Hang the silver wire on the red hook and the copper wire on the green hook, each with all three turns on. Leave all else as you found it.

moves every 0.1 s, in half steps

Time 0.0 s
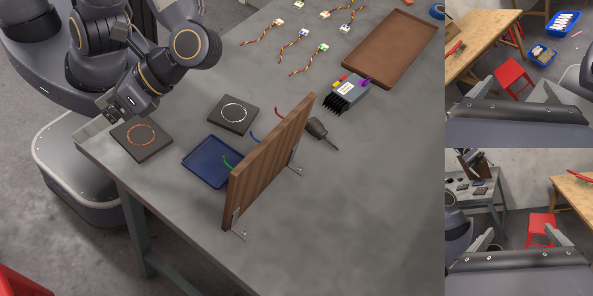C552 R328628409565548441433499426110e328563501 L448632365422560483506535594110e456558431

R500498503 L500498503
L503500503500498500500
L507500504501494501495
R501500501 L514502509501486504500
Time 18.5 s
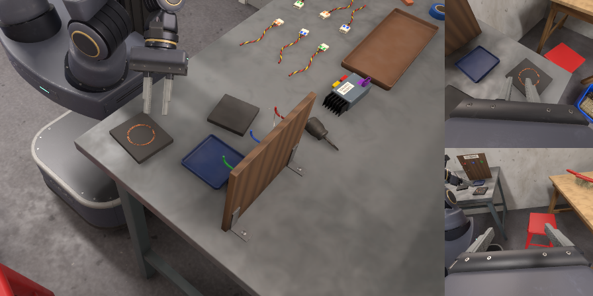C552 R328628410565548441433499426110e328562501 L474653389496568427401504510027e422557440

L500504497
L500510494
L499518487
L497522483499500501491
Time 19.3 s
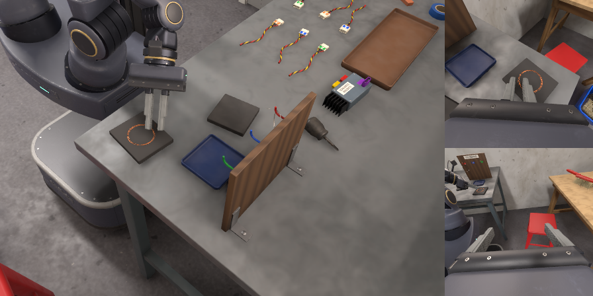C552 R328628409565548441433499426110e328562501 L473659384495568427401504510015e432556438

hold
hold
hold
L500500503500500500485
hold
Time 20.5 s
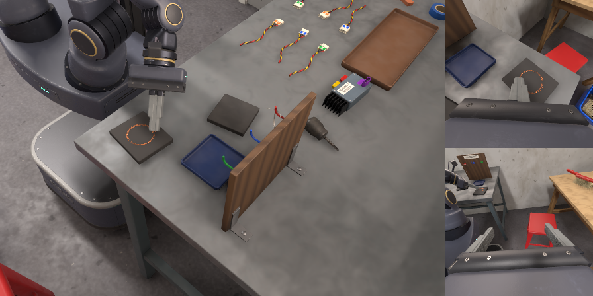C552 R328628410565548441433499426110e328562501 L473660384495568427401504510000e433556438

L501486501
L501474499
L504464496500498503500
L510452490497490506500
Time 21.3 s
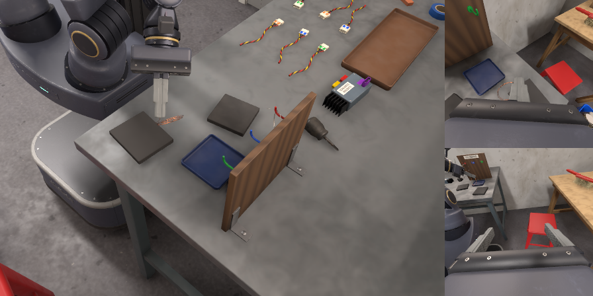C552 R328628410565548441433499426110e328563501 L478641377502564423401492492000e418558443

L539452454489470517500
L542458451489470517500
L544460448489468517500e511498483
L546462447489468517500
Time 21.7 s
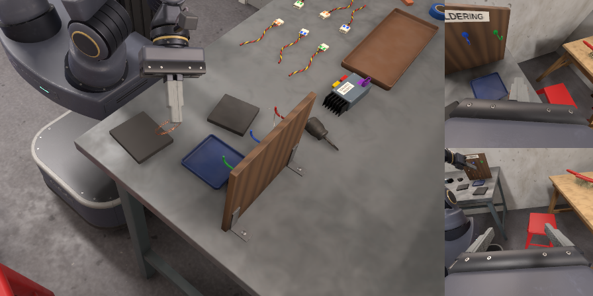C552 R328628410565548441433499426110e328563501 L487632366512558420407479471000e419558442

L544462448491470517500
L544460448490470518500
L546462450489470517500
L543464452489470514500
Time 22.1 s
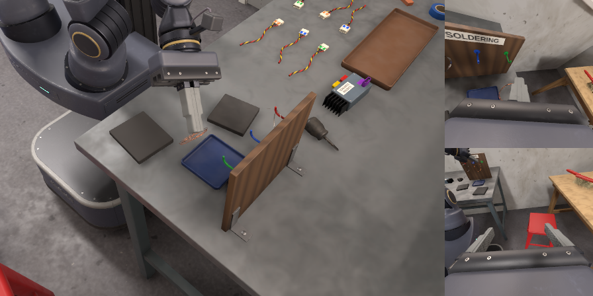C552 R328628410565548441433499426110e328563501 L497625354523555420419465453000e423557438

L537468458490474513500
L524476471493482510500
L517484480496488507500e514498500
L510492493e511498506
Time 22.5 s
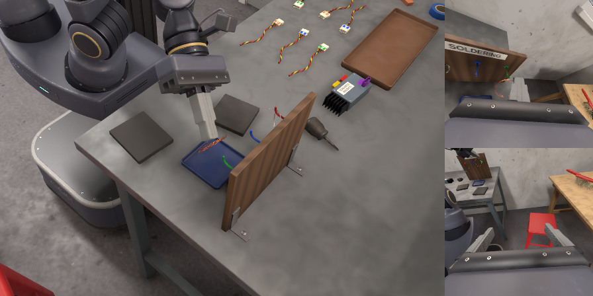C552 R328628409565548441433499426110e328563501 L502620348529554420428457445000e427557436

hold
hold
hold
hold
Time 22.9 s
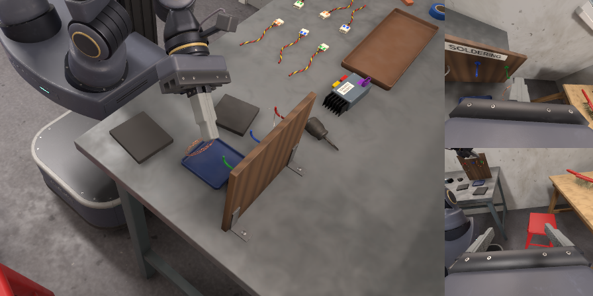C552 R328628409565548441433499426110e328563501 L502620348529553420428458445000e427557437

hold
hold
hold
L504498499
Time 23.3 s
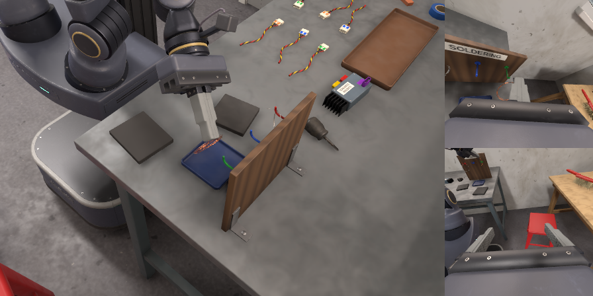C552 R328628409565548441433499426110e328563501 L502620348529553420428458445000e427557437

L510498493
L520498486500498500500
L527498479
L530498476
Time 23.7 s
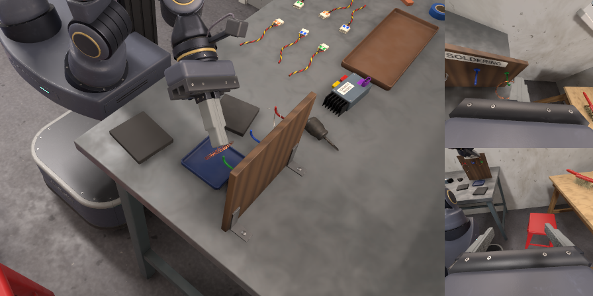C552 R328628409565548441433499426110e328563501 L506620344529553421428458445000e432556435

L531502478499500499500
L524512485
L517520492
L510526499
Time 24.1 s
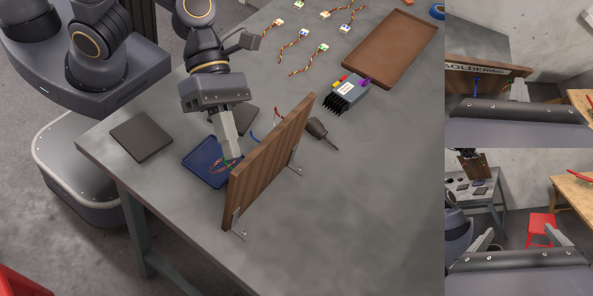C552 R328628409565548441433499426110e328563501 L511623341530553420428458445000e439556432

L504528501
L503520503
L501514504
hold
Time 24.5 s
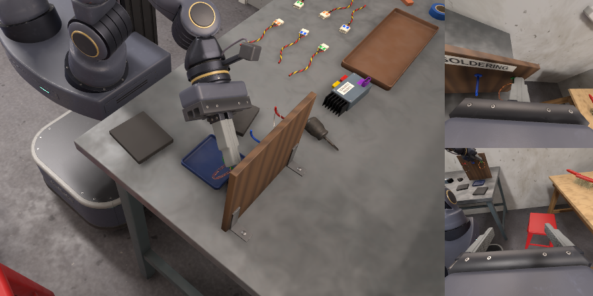C552 R328628409565548441433499426110e328563501 L511628341530553420428458445000e442556432

hold
hold
hold
hold
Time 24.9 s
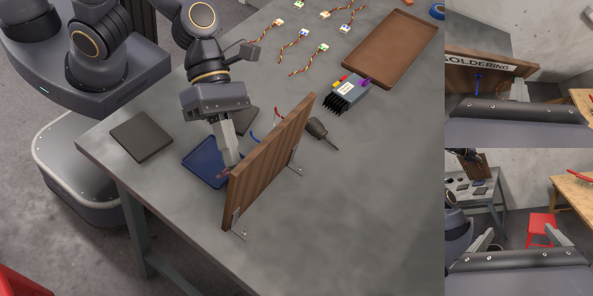C552 R328628409565548441433499426110e328563501 L511628341530553420428458445000e443556432

L501498501500500500513
hold
hold
hold
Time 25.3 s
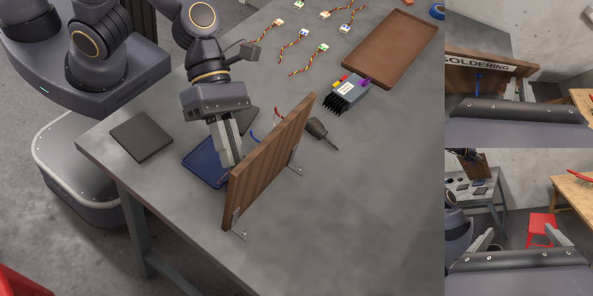C552 R328628409565548441433499426110e328563501 L511628341530553421428458445013e443556432

hold
hold
hold
L497496506
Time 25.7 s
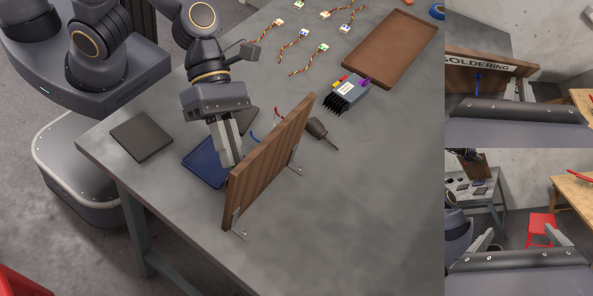C552 R328628409565548441433499426110e328563501 L511628341530553421428458445013e443556431

L496492513
L491486523
L484482532499500501510
L474480545e440500516
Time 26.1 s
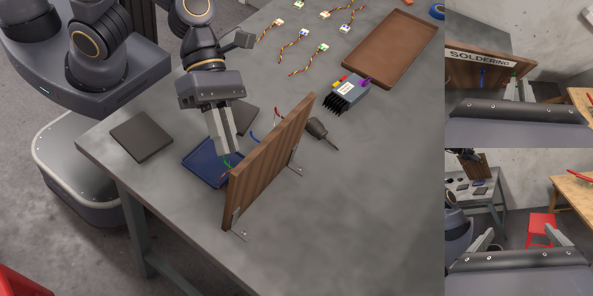C552 R328628409565548441433499426110e328563501 L508625347529553420428457445013e438556434

L464478555500500500523
L454478562
L448480565500500500514
L450484560
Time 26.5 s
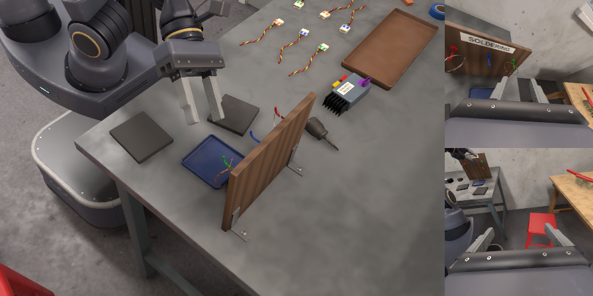C552 R328628409565548441433499426110e328563501 L498620359530552420428458445047e421558440

L456486552500500500503e426520525
L470490538e445518512
L483494525501500501500e467512507
hold
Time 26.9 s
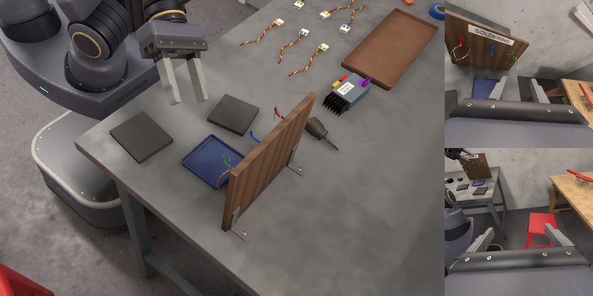C552 R328628409565548441433499426110e328563501 L492618366530553420428457445050e408561444

L499498504
hold
hold
hold
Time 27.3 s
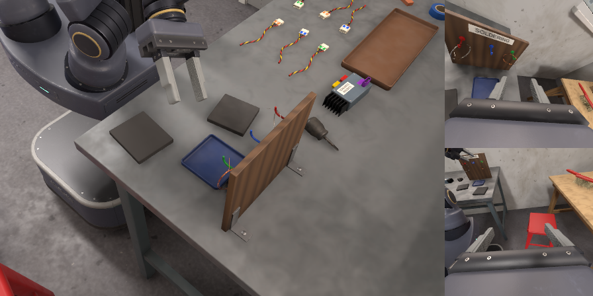C552 R328628410565548441433499426110e328563501 L492618366530553420428458445050e408562444

hold
hold
hold
hold
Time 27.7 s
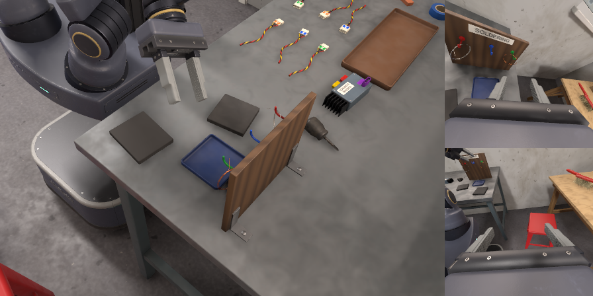C552 R328628410565548441433499426110e328563501 L492618366530553420428458445050e408562444

done
